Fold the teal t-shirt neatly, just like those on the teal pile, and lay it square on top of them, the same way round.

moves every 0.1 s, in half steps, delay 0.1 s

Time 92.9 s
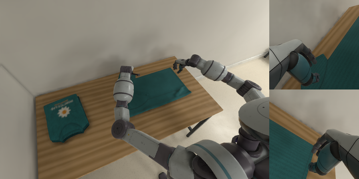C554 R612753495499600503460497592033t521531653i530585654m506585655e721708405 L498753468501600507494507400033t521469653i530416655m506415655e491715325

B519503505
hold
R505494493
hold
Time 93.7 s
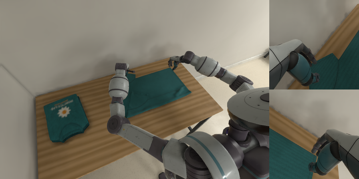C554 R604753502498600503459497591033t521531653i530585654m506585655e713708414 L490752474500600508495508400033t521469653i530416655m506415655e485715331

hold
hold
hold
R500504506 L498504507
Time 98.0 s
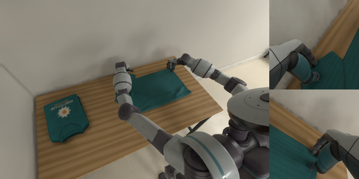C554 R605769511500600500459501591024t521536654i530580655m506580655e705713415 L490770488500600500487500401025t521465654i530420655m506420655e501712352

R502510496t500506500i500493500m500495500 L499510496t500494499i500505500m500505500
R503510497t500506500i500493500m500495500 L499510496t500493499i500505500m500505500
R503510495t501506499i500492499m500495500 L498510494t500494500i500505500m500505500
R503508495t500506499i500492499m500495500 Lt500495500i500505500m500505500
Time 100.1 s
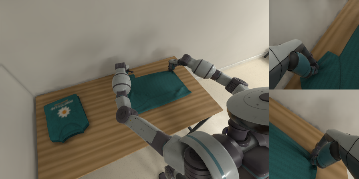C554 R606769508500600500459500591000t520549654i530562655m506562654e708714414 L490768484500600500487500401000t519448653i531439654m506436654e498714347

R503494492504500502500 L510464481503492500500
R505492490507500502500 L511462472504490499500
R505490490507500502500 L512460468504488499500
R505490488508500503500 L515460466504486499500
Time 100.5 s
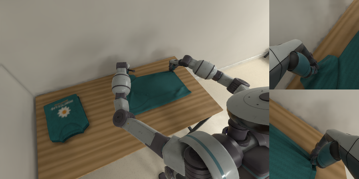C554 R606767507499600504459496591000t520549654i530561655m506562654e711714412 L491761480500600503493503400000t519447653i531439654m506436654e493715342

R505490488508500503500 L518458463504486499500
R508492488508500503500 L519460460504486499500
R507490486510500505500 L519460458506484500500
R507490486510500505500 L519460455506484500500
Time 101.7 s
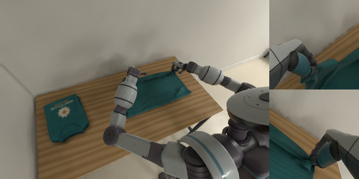C554 R610762500490597524460474588000t520549654i530561654m506562654e725717404 L503738455496599516528517405000t519447653i531439654m506436654e480722316

L510496475501490502500
R502500499
hold
hold
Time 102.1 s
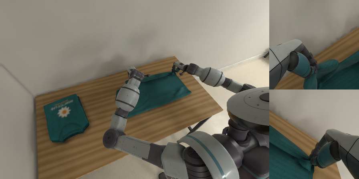C554 R611761498488596527461471587000t520549654i530561654m506562654e728718402 L504737450494598518533519407000t519447653i531439654m506436654e480724312

hold
R500500500502500499500
hold
hold
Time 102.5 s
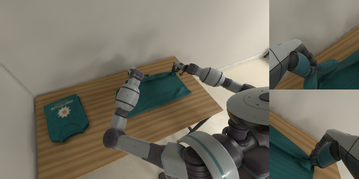C554 R610761498488596527461470587000t520549654i530561654m506562654e727718402 L504738450494598517533518407000t519447653i531439654m506436654e480724313

hold
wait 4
R502498493504500502500 L511500482504494502500
R504496486508500503500 L521502466507486502500
R507498484510500505500 L525512455507482502500e501522467
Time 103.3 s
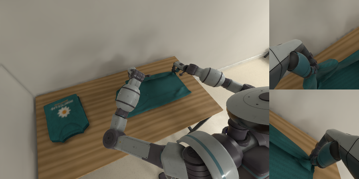C554 R610761498488595529461469586000t520549654i530561654m506562654e728718401 L506738449493598518535520408000t519447653i531439654m506436654e480724312

R508500485511500507500 L522520455507482502500
R508508485512500505500e518508482 L520530456505482503500
R507510486511500504500 L520538456505484503500
R505508488510500505500 L520538459504484505500
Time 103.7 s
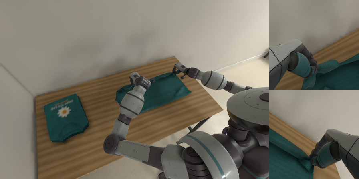C554 R612761495484592536462461584000t520549654i530561654m506562654e732720397 L510742439489597522546525415000t519447653i531439654m506436654e481730305

R505508488510500505500 L519538458504484505500
R507510486510500505500 L520536459504484505500
R507508486510500505500 L520538459504484505500e515528474
R505508485508500503500 L520538462504484505500e516526479
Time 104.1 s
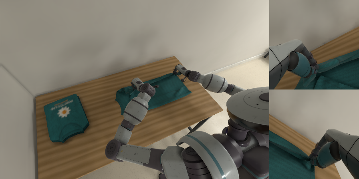C554 R613763492481589542463454581000t520549654i530561654m506562654e735722393 L514750431484596524554529421000t519447653i531439654m506436654e484736299

R505508488508500503500 L518538463504484505500e517526480
R505508490508500503500 L518536466504484505500e518526482
R505510488508500503500 L517534467504486505500
R504506489508500503500 L517532470503488503500
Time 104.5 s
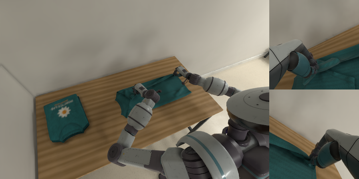C554 R614764490479586547465448578000t520549654i530561654m506562654e737725389 L517757423478594526562534429000t519447653i531439654m506436654e487742294

R505506490507500502500 L513530473503488503500
R503504495507500502500 L513526476503490503500
R503508495505500503500 L512522480501492504500
R502506496 L507516484500492503500
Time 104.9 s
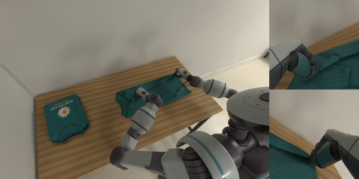C554 R615765488477583551465444575000t520549654i530561654m506562654e738728386 L520762418475593526566536435000t519447653i531439654m506436654e491746290

R502504496 L505512488
R500500497503500500500
hold
R500500500
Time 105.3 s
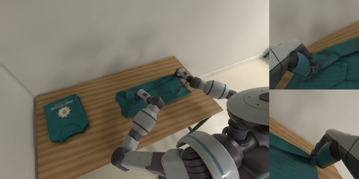C554 R615766488477582553466442574000t520549654i530561654m506562654e738729384 L521764416473593525568537436000t519447653i531439654m506436654e492748289

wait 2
R502500499 L503500497
R502500496 L506502492
R503500495 L507502489
R503500495 L507500489
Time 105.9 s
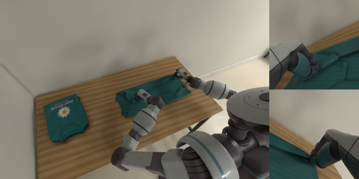C554 R615766487477582553466442574000t520549654i530561654m506562654e739729384 L521765415473593525568537436000t519447653i531439654m506436654e493748289

R502500496
hold
hold
hold
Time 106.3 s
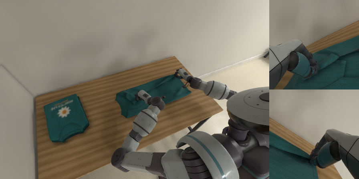C554 R616765487477582553466442574000t520549654i530561654m506562654e739729383 L522765414473593525568537436000t519447653i531439654m506436654e493749288

Rt505532486i499482491m500493495 Lt506472487i498518492m501509495
Rt503513494i499498497m500504498 Lt504491495i499502498m500498498
Rt502492499i500514501m500517501 Lt502513500i500486501m500486499
Rt503482500i501519501m501518501 Lt502519501i500481501
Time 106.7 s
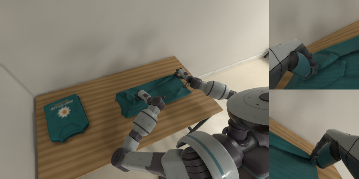C554 R616765487477582553466442574000t519550653i528564654m505565653e739729383 L522765414473593525568537436000t519447652i530437654m506434654e493749288

Rt503480501i501521500m500518501 Lt503521502m500483501
Rt501487501i501513500m500508500 Lt501512501i500488500m500491501
Rt500496500i501504499
hold
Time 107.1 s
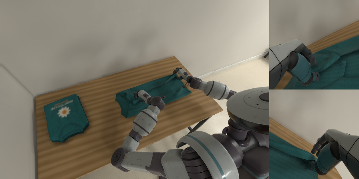C554 R616765487477582553466442574031t522533653i530585655m506584654e739729383 L522765414473593525568537436029t521467653i530419655m506417654e493749288

Ri500499500
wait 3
L502500499
R502500499
R500498497t500500501 L503500497
R502496496 L503498497e496496501
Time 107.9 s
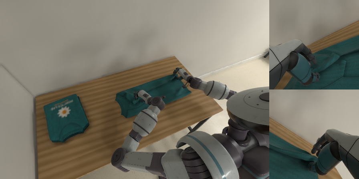C554 R616765487477582553466442574031t521532653i530584655m506584654e739729383 L522765414473593525568537436030t522468653i530417655m506417654e493749288

R503496495 L505498496
R503496495 L505496496
R503496495t500500499 L506498495
R503494495 L506496495
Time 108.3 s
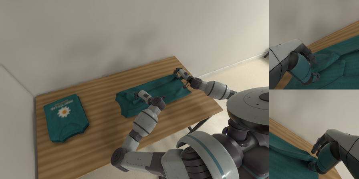C554 R616765485477582553466442574031t521532654i530584655m506584654e740729383 L523764413473593525568537436030t522468653i530417655m506417654e492748288

R502494493 L506498495
R502494493 L505498496
L503498497
R502498499
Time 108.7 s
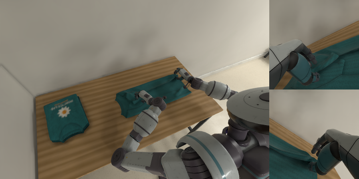C554 R617764484477582553466442574031t521532653i530584655m506584654e741728382 L524763412473593525568537436030t522468653i530417655m506417654e493749288

hold
hold
R498496504488500495500 L488498508494500492500
R495494507477502491500 L476494515487502485500
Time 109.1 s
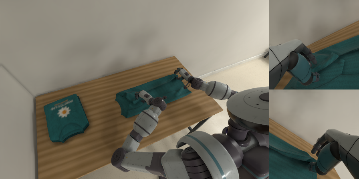C554 R617764484477582552466443575031t521532653i530584655m506584654e742728382 L524763412473593525568536436030t522468653i530417655m506417654e493749288

R495490510471502488500e490450550 L469492519482502482500
R495498507470500486500 L472496516480504480500
R499492508471500488500 L476492515483504480500
R500496506471500488500 L479492513483504480500e487482522
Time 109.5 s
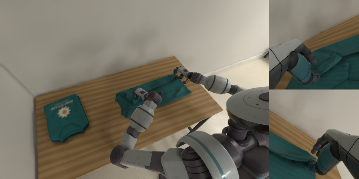C554 R616763485485592535462461584031t521532653i530584655m506584654e739720391 L519762415486598513570519431030t522468653i530417655m506416654e491746292

R500496506471500488500 L485492510483504480500e490482525
R497496505471500488500 L488494508482502482500
R497498505471500488500 L491500505484502485500
R498500504474500488500 L493506504485504486500
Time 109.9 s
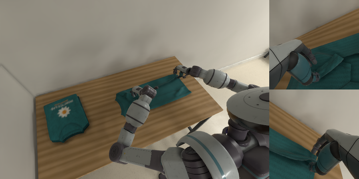C554 R616763485492598516460482590031t521532653i530584655m506584654e735715398 L517761416499600501570501429030t522468653i530417655m506416654e489743296

R498504504475500490500 L496510501487504488500
R498504501475500490500 L496512501490504488500
R500504503477500488500 L497512503490502488500
R498502501478500490500 L497510500489502491500
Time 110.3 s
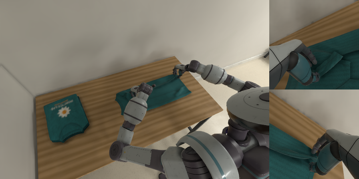C554 R616764485500600499459501591031t521532653i530584655m506584654e729713404 L516764416508599492568489427030t522468653i530417655m506416654e489742299

R500502497484500493500 L502506496493502495500
R505504493 L503504492
R507502486497500497500 L510502484
R508502482 L513500478
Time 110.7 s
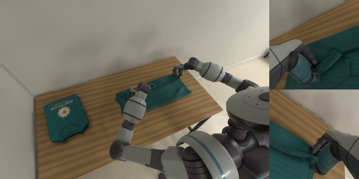C554 R617764484504599489459512591031t521532653i530584655m506584654e725712407 L517765415511599488567483427030t522468653i530417655m506416654e490742300

R507502481499502498500e513492497 L515502474
R510504481497502500500 L516502473
R510502481497500500500 L516502473499500498500
R510502481 L518500474
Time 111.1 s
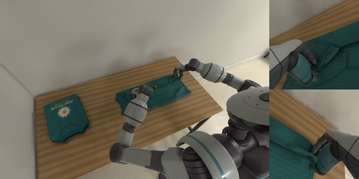C554 R619765480505599488460513591031t521532653i530584655m506584654e727711406 L520765410511599488567484427030t522468653i530417655m506416654e489743296

R507500481 L516500476e495500485
R507502481499500498500 L516502476e494498484
R508502482 L515502477
R508502482 L515502477
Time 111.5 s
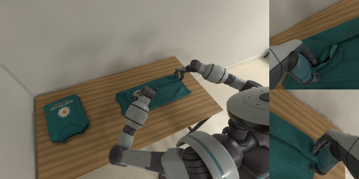C554 R620765476505599488460514591031t521532653i530584655m506584654e730710404 L523765405511599488567483427030t522468653i530417655m506416654e489744293

R509500479 L515502477
R507500481 L516500476
R508500482 L516500476
R508500482 L515502477
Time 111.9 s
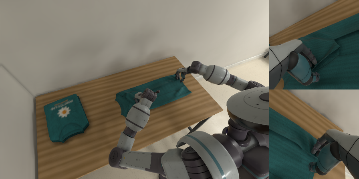C554 R622765472506599487460514590031t521532653i530584655m506584654e733710403 L526765400511599488567483427030t522468653i530417655m506416654e489744290

R508500482 L513500478
R507498484 L513500478
R507496484 L515498477
R508494485 L515500477
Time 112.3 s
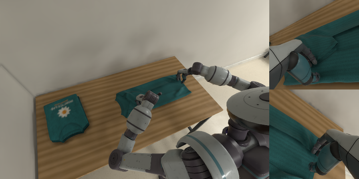C554 R623765468506599487460514591031t521532653i530584655m506584654e735709401 L529765395511599488567483427030t522468653i530417655m506416654e489745287

R507492484 L513498478
R507492486 L512498480
R505494490 L507498486
hold
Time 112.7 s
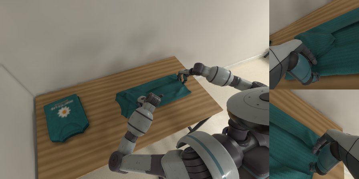C554 R625763465506599487460514591031t521532653i530584655m506584654e738708400 L532765391511599488567483427030t522468653i530417655m506416654e489746284

hold
R498502501
hold
hold
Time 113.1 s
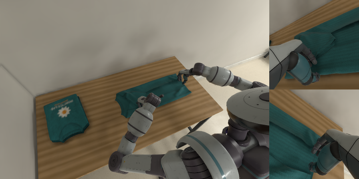C554 R625763465506599487460514590031t521532653i530584655m506584654e738708400 L532765390512599487567483427030t522468653i530417655m506416654e489746284

R496494501t500497500i500503500m500503500 L500498500t500503500i500497500m500497500
R491488502 L500496500
R483480504500498500500 L500492500
R477476504500494500500 L500490500500502500500
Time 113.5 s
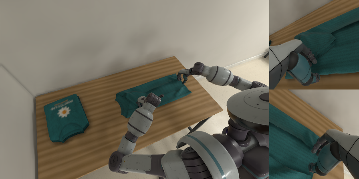C554 R624762465506599487460514590036t521530653i530586655m506586654e737708400 L532764390511599487567483427035t521470653i530414655m506414654e489746284

R470474505500490503500 L499486498502508499500
R464472501500488503500 L496484498503516500500
R452470499501484502500 L496480498503520500500
R444468496501482502500e462496527 L495478497502522499500e474474488
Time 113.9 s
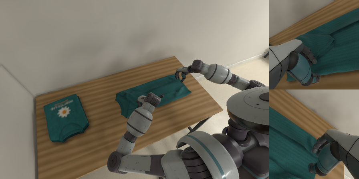C554 R618757466505599487454514588037t521529653i530586655m506586654e733708403 L531762390511599488562484423036t521470653i530414655m506414654e488744283

R435472495501478502500 L492478497502524499500
R428470493501478502500 L489476496504528499500
R421474488500476503500 L488476495504530499500
R419474485500476503500 L485476492503530497500
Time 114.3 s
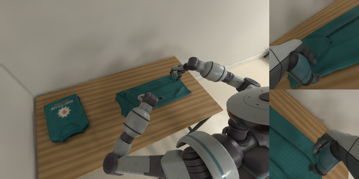C554 R604750465506599489440512579037t521529653i530586655m506586654e725708409 L530757390508599488546485412036t521470653i530414655m506414654e482739280

R418478484500474503500 L482478492503530497500
R416482482503474503500e440502525 L481480493503530497500
R416484482501474504500e439500524 L479482491504530499500
R416484482500476503500e436500523 L477482491504530499500
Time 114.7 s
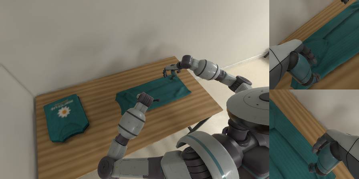C554 R587746462506599491427511567037t521529653i530586655m506586654e712710414 L526752388506599488525487404036t521470653i530414655m506414654e477733275

R418486481500476503500 L477484491503530497500
R417490479503474503500 L475486490503530497500
R417490479503474503500 L475488490503530497500
R415492478500476503500 L474490488503530500500
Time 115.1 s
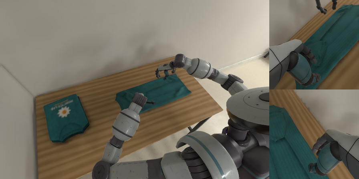C554 R569743458506600493415509553037t521529653i530586655m506587654e698710418 L521749386504599489504489401036t521470653i530414655m506414654e472726268

R415494478500476503500 L472492489503530500500
R417496476501474504500 L472494489503532497500
R417496476501474504500e431494509 L472496489503532497500
R417498476501476504500 L474498488503530497500
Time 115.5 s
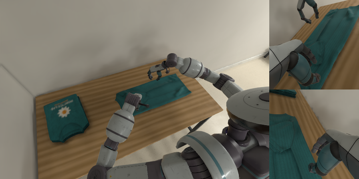C554 R552742453506600494407507537037t521529653i530586655m506587654e683711421 L516747384502600491482491402036t521470653i530414655m506414654e468719262

R417498476503476503500 L472500489502530499500
R418502475503474503500 L472502489502530499500
R418502475500474503500 L472502489504530499500
R418506475500476503500 L474506488504530499500
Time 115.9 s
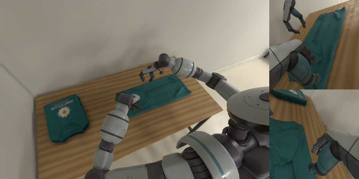C554 R537742449505600496403506522037t521529653i530586655m506587654e668710422 L511747382501600492464493407036t521470653i530414655m506414654e466713258

R417506474501476504500 L472508489504530499500
R418508472503474503500e425492493 L475512490502530499500
R418510472503474503500 L477516488502530499500
R418512472501476504500 L478518490502530499500
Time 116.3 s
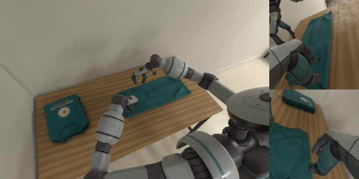C554 R518743443504600497400504501037t521529653i530586655m506587654e652709421 L505749380500600495442496419036t521470653i530414655m506414654e465711255

R420516471501476504500 L479520491502530499500
R423518471503476503500 L482522494503530500500
R424520473503476503500 L485524495503530500500
R427524473500476503500 L489524493502528499500
